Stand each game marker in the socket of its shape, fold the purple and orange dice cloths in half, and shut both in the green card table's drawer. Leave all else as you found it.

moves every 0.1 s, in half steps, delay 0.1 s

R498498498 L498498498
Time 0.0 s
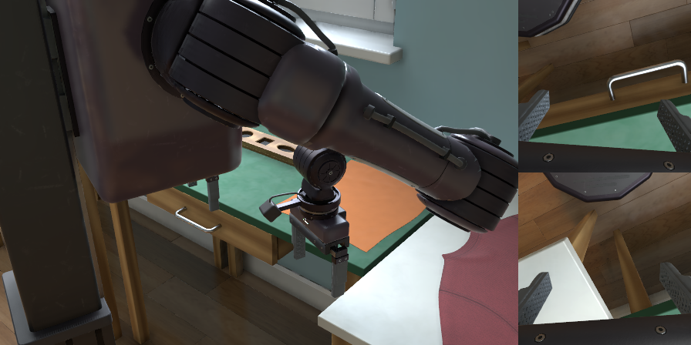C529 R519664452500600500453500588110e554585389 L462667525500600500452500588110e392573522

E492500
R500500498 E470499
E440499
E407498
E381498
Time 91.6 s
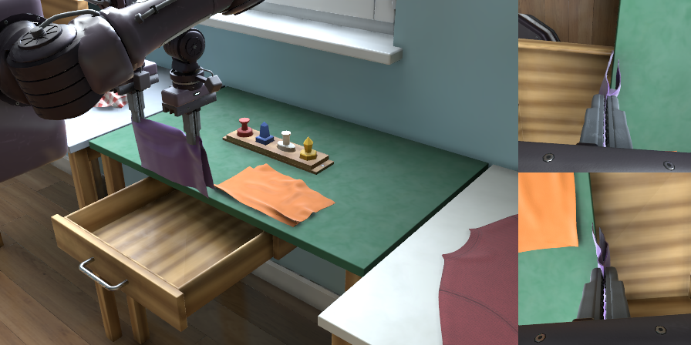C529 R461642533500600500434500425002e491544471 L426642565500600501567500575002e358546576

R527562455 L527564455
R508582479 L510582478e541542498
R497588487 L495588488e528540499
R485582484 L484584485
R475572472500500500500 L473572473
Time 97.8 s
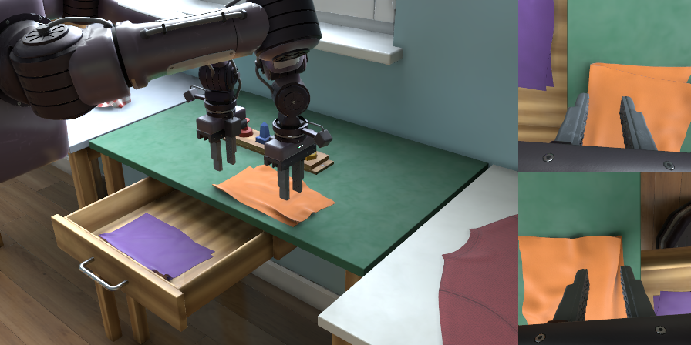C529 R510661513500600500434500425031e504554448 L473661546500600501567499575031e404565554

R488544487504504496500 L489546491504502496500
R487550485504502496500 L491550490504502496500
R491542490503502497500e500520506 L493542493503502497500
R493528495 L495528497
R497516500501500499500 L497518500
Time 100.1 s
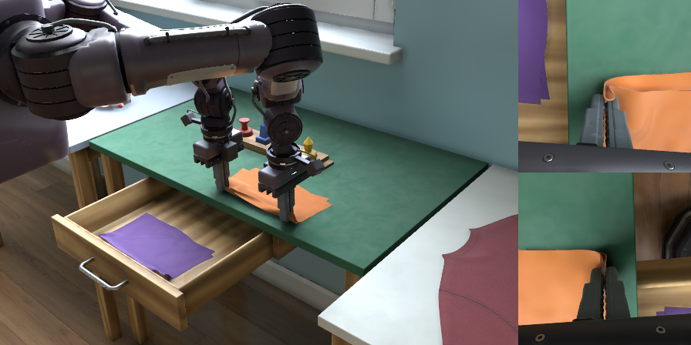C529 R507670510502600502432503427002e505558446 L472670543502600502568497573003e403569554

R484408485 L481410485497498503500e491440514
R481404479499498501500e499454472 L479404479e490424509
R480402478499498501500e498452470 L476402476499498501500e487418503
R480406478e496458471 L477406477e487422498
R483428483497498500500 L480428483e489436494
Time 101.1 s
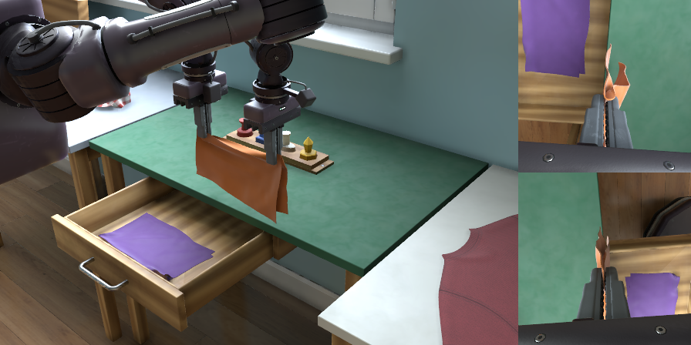C529 R502636504500600500433500425002e504543434 L465636536500600500566500575003e397543557

hold
hold
hold
R499498499
hold
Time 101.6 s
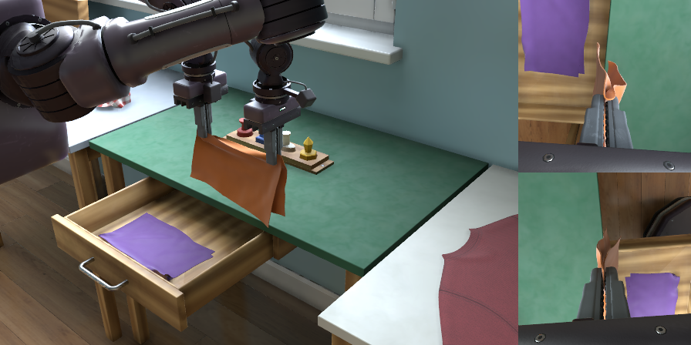C529 R501636504500600500433500425002e504543433 L465636536500600500567499575003e397543557

hold
hold
hold
hold
hold
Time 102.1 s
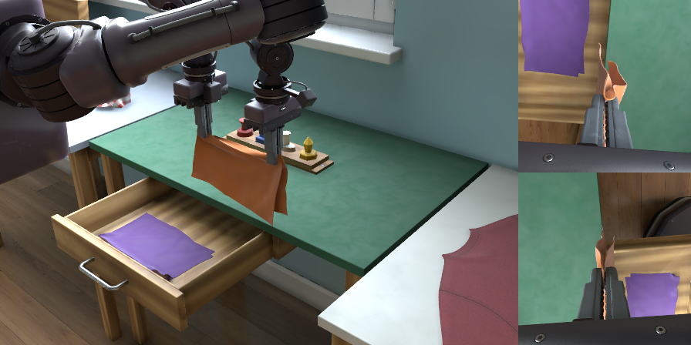C529 R502636503500600500433500425002e504543433 L465636536500600500567499575003e397543557

hold
hold
hold
hold
hold
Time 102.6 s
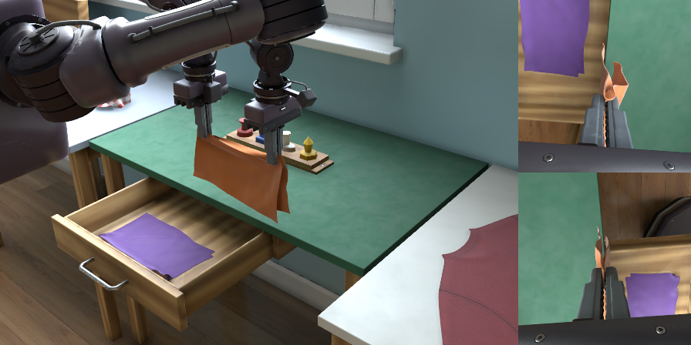C529 R502636504500600500433500425002e504543433 L465636536500600500567499575003e397543557

hold
hold
hold
hold
hold
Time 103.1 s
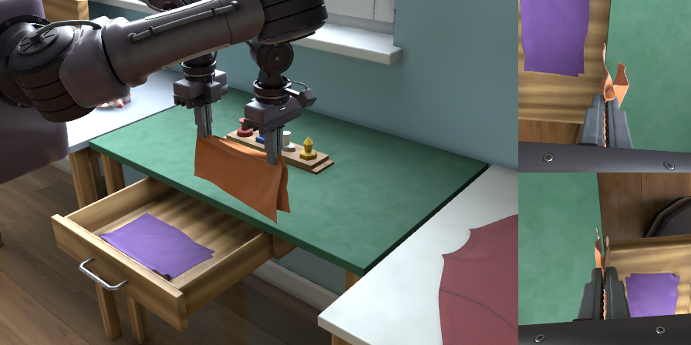C529 R502636504500600500433500425002e504543433 L465636536500600500567499575003e397543557

hold
hold
hold
hold
hold
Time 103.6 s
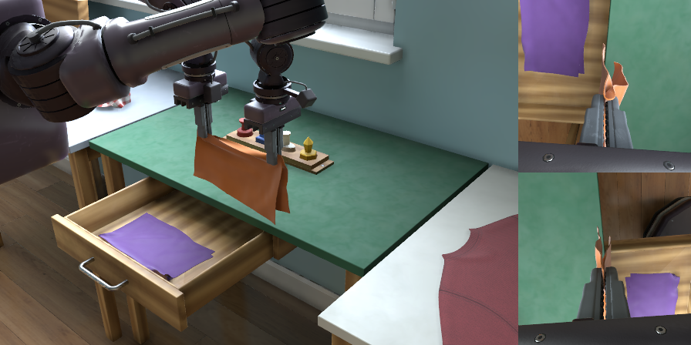C529 R502636504500600500433500425002e504543433 L465636536500600500567499575003e397543557

hold
hold
hold
hold
hold
R483504507 L480504507
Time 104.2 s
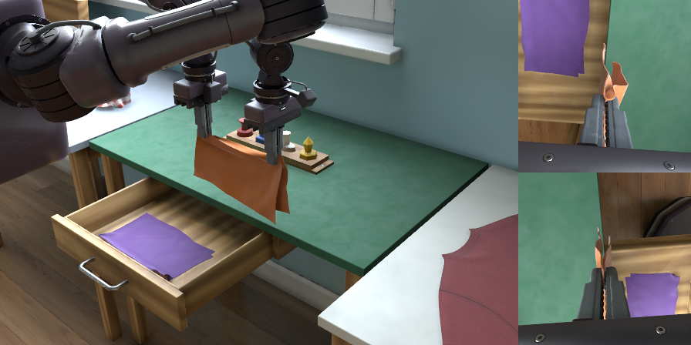C529 R502636504500600500433500425002e504543433 L465636536500600500567499575003e397543557

R462510517 L461510519
R436516533 L436518533
R417524542 L417526542
R415530543e489510569 L412532543
R425538536e487514564 L423538536
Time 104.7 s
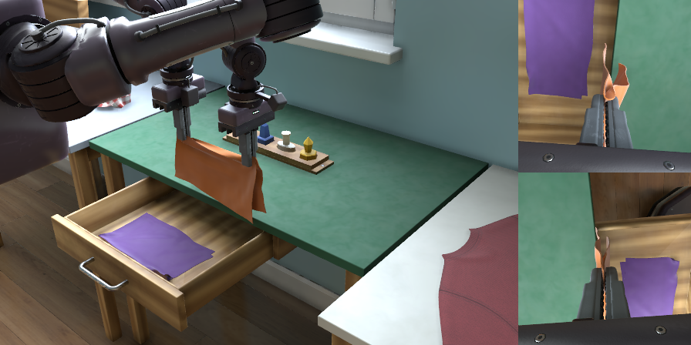C529 R484642513500600500434500425002e503545447 L448642545501600500566499575003e382545568

R450560522e491532553 L449558524
R474580507e495544539 L474578510
R486584493e500546521 L485584495
R486580481e501544513 L483580483
R475572469e501540507 L474570470500500500500
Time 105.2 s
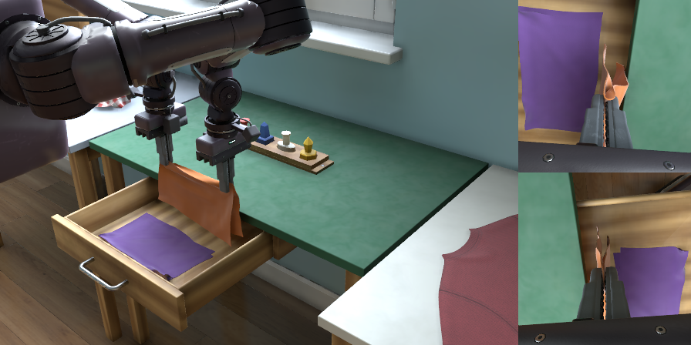C529 R476662515500600500433500425002e502556456 L439662547500600500567500575003e380555571

R466564458e504538499 L463562458e507534499
R460558452e503536497 L459558454
R459556451e501534499 L458556452
R458556449e499536501 L456556453
R456556451 L456556451
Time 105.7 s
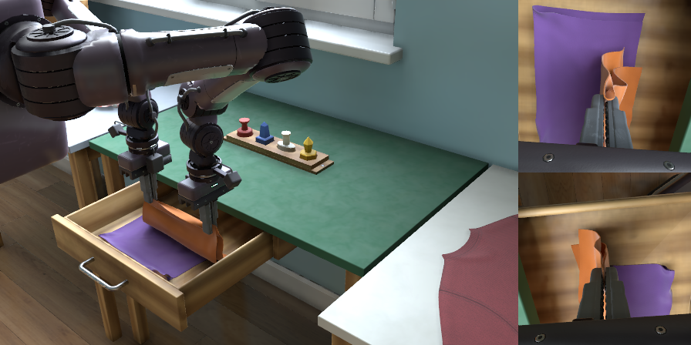C529 R465679502500600500433500425002e502566456 L428679535500600500567500575003e381565571

R456556451 L456554451
R458554452e499550490 L456552453
R462548457e498556483 L460548458
R470542463500500500532 L468542464500500500532e492552494
R480528475 L479528476e488546495
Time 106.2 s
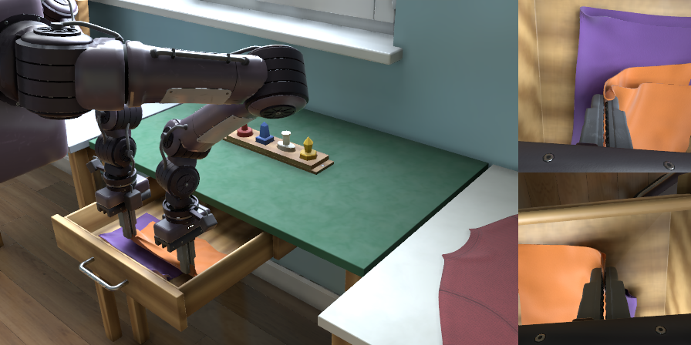C529 R454694490500600500433500425002e501579453 L418694523500600500567500575003e381578569

R489514488 L488516489
R493506495 L495506497
hold
R500498500
hold
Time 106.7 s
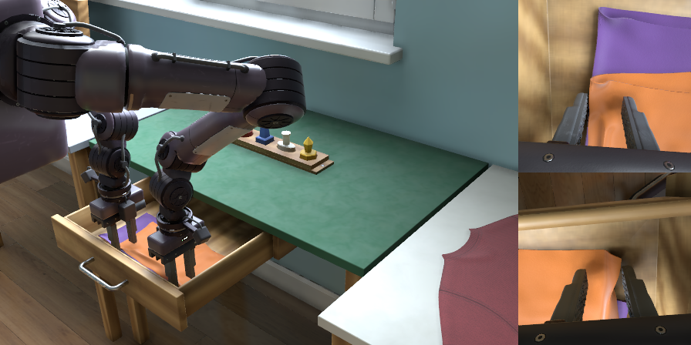C529 R453696489500600500433500425034e501581454 L416696522500600500566500575035e380581569

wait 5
L501498499
hold
hold
L497500500
R499498499 L497498500
R497490497 L497490497
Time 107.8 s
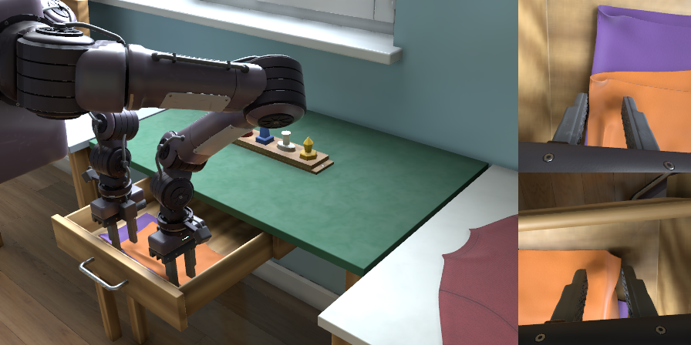C529 R453696489500600500433500425034e501581453 L416696522500600500566500575035e380581569

R497476497500500500525 L497476497500500500466
R496450498 L496454496
R496428496 L495432494
R499414496e512450487 L491422490
R503412495e512446484 L488426481
